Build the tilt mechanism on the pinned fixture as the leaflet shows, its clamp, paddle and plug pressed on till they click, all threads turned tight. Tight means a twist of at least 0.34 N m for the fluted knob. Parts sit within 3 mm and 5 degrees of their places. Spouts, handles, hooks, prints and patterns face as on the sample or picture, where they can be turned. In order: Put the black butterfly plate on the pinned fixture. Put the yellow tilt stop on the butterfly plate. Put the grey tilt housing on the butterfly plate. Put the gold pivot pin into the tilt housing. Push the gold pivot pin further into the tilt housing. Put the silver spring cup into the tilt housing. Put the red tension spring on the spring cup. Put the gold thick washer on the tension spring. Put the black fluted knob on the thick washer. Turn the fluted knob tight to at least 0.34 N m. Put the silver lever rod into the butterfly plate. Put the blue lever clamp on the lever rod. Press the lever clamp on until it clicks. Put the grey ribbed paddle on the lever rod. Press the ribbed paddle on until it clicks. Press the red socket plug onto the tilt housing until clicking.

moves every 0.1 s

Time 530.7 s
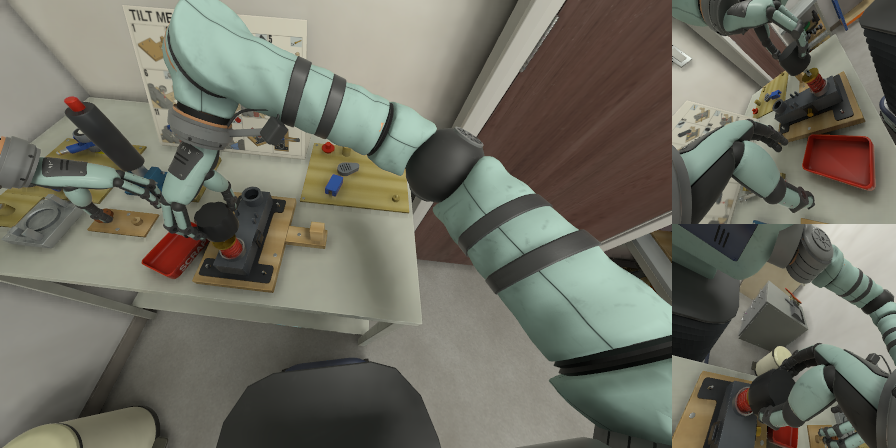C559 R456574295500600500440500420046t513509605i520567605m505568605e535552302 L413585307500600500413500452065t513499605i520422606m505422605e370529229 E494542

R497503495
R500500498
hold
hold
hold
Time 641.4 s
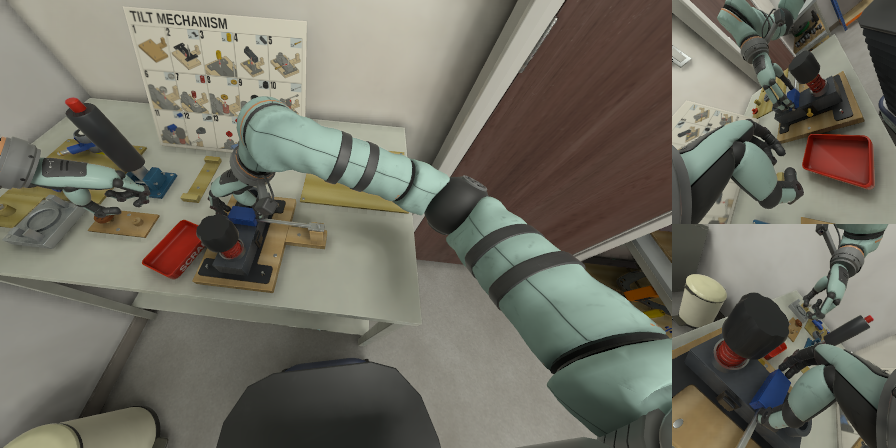C558 R457593312500600501401500512055t513506605i520574606m505574605e549571301 L412585307500600500412500452010t514477590i515444591m505464562e369533229 E494542

R501498499m500501500
R501497499t499499500
R502496499
R502493499
R501490499
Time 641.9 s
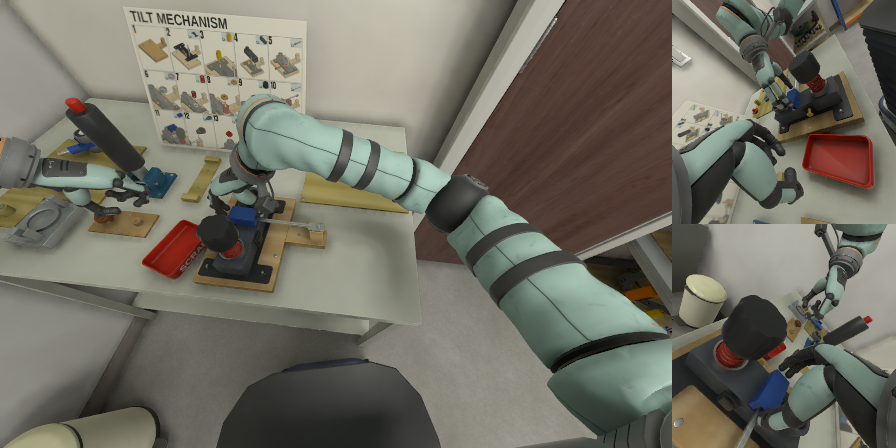C558 R457592312500600501401500512056t513505604i520574606m505574605e549571301 L412585307500600500412500452010t514477590i515444591m505464562e369533229 E494542

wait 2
R501498499
hold
Rt500503500i500499500m500497500
Rt500505500i500497500m500495500
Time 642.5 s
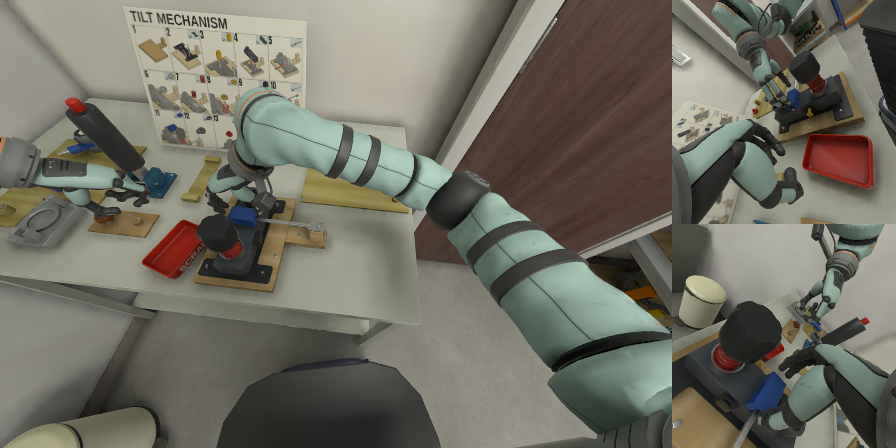C558 R457591312500600501401500512054t513506605i520573606m505572605e549569302 L412585307500600500412500452010t514477590i515444591m505464562e369533229 E494542

Rt500505500i500497500m500495500
Rt500505500i500497500m500495500
Rt500504500i500496500m500495500
Rt500504500m500495500
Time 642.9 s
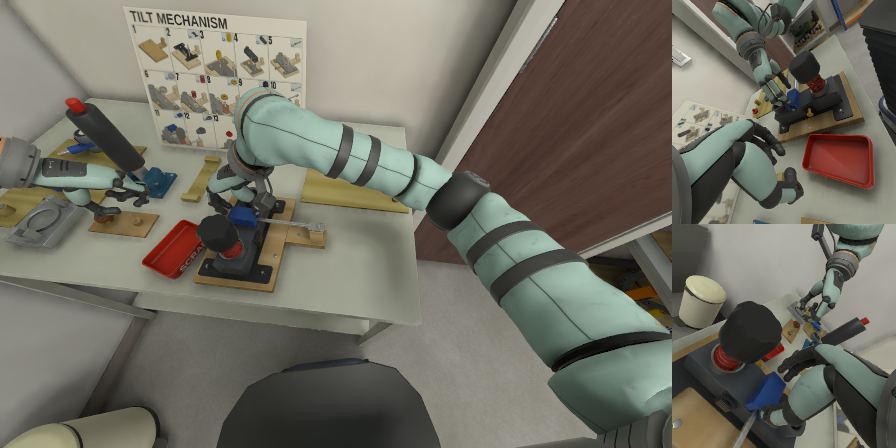C558 R457591312500600501401500512043t513512605i520569606m505566605e549569302 L412585307500600500412500452010t514477590i515444591m505464562e369533229 E494542

Rt500504500i500496500m500495500
Rt500504500i500495500m500495500
Rt500504500i500494500m500495500
Rt500504500i500494500m500495500
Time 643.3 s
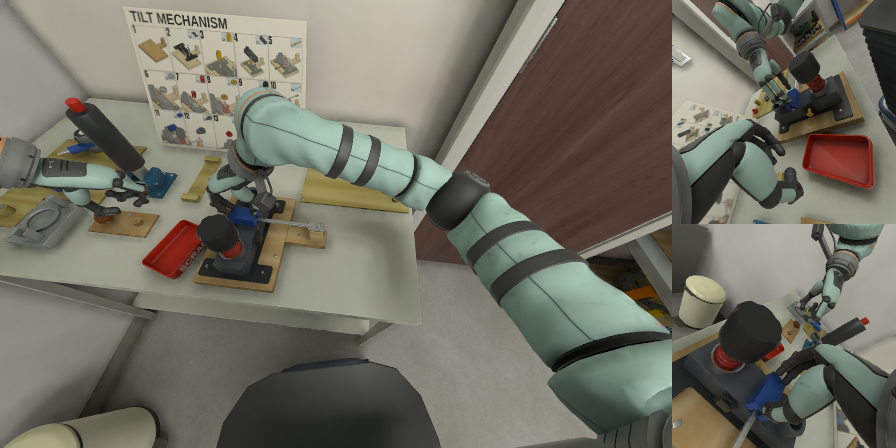C558 R457591312500600501401500512033t513516605i520563606m505560605e549570302 L412585307500600500412500452010t514477590i515444591m505464562e369533229 E494542

Rt500504500i500494500m500495500
Rt500504500i500493500m500495500
Rt500504500i500493500m500495500
Rt500504500i500493500m500495500
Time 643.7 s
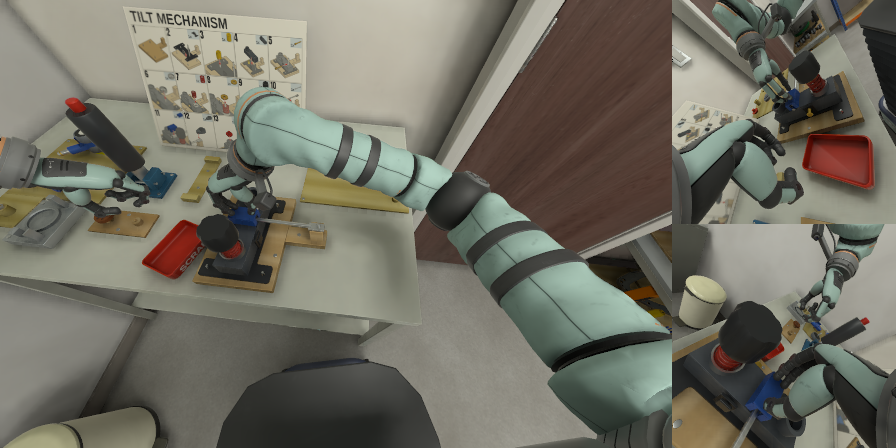C558 R457591312500600501401500512021t513521605i520555606m505554606e549570302 L412585307500600500412500452010t514477590i515444591m505464562e369533229 E494542

Rt500505500i500493500m500495500
Rt500505500i500493500m500494500
Rt500505500
Rt500505500
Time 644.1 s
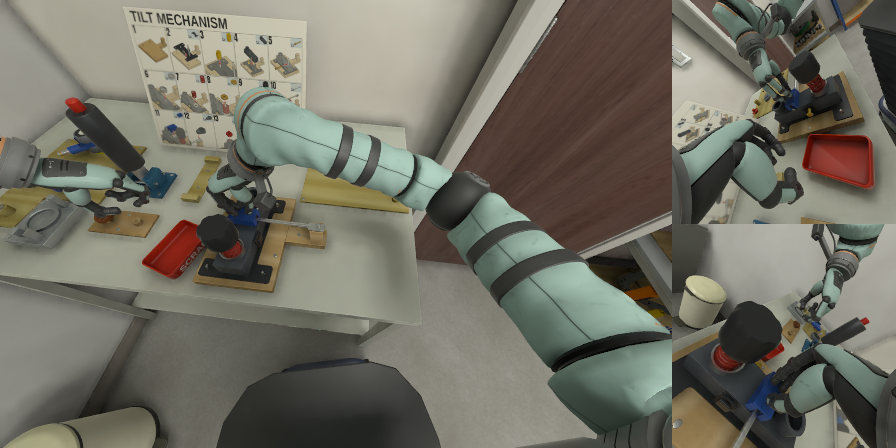C558 R457591312500600501401500512009t513526605i520548606m505547606e549570302 L412585307500600500412500452010t514477590i515444591m505464562e369533229 E494542

Rt500505500
Rt500502499i500499499
Rt500506498i499497498m500497498
Rt499502500i500500499m501500500
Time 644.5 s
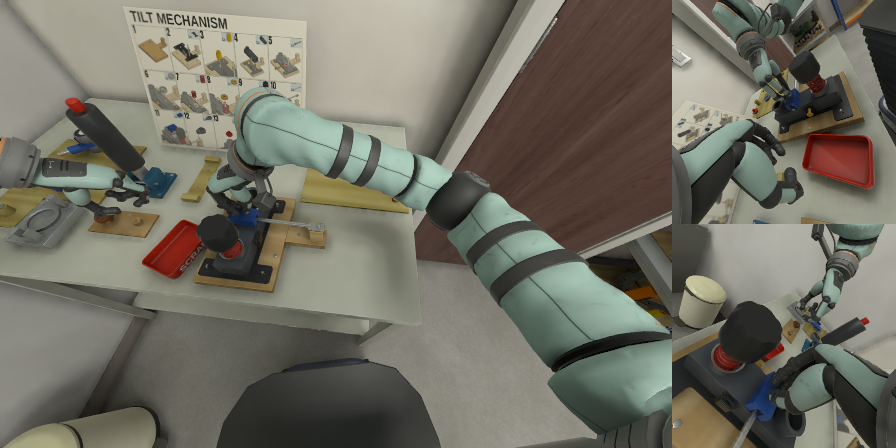C558 R457591312500600501401500512001t513532604i520545604m505546605e549570302 L412585307500600500412500452010t514477590i515444591m505464562e369533229 E494542

Ri500501500
R501499499m500501501
Ri500501501
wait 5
R501499500
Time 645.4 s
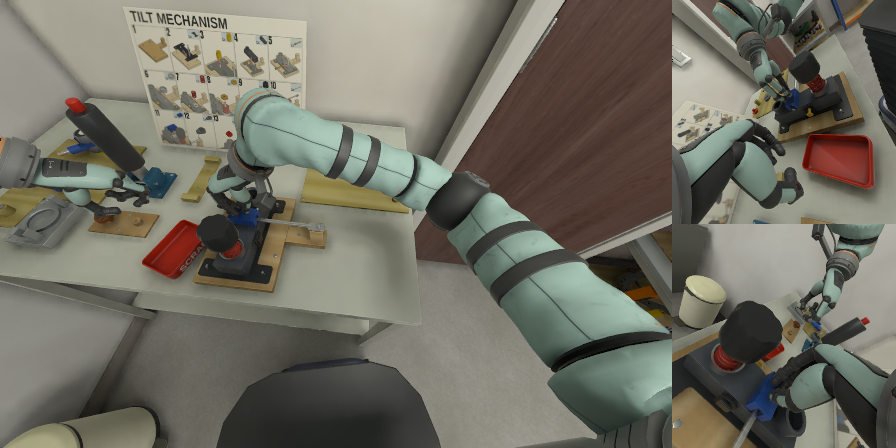C558 R457591312500600501401500512003t512531605i520547606m505547606e549570301 L412585307500600500412500452010t514477590i515444591m505464562e369533229 E494542

hold
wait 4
R500499499
hold
R501499499
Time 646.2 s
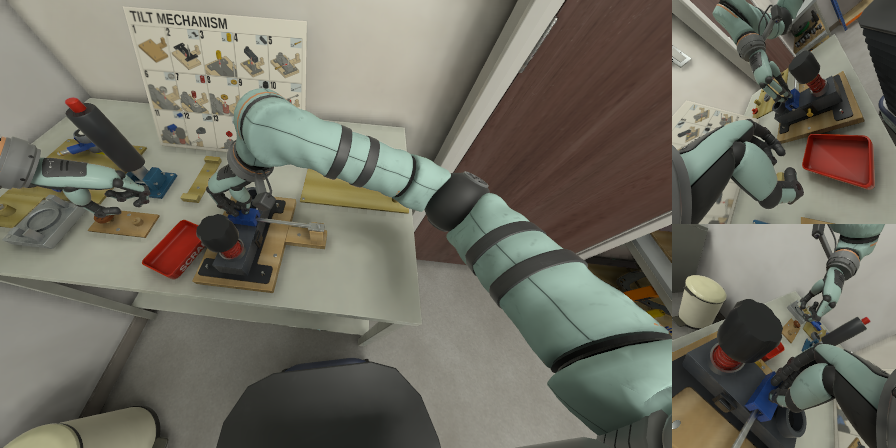C558 R457591312500600501401500512003t512531605i520547606m505547606e549570301 L412585307500600500412500452010t514477590i515444591m505464562e369533229 E494542

R501501499
R501503499
R501505499t500501500
R502507499
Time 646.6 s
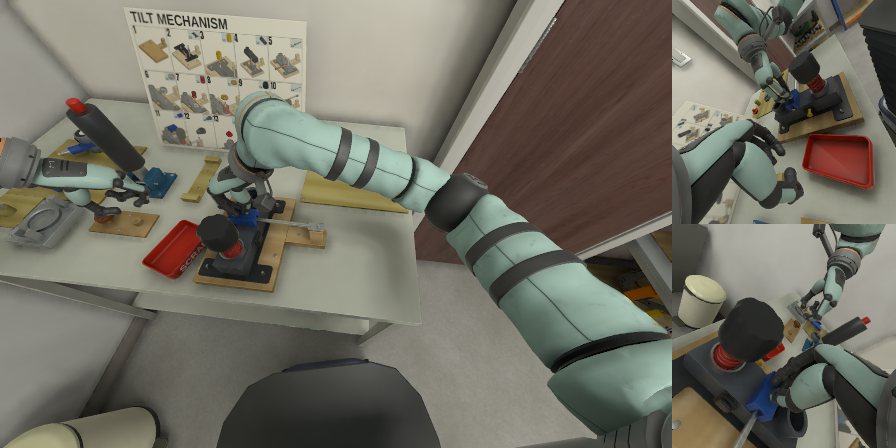C558 R456592312500600501401500512002t512532604i520547605m505546605e548570302 L412585307500600500412500452010t514477590i515444591m505464562e369533229 E494542

R501509499
R501512500t501500500i500499500
hold
hold
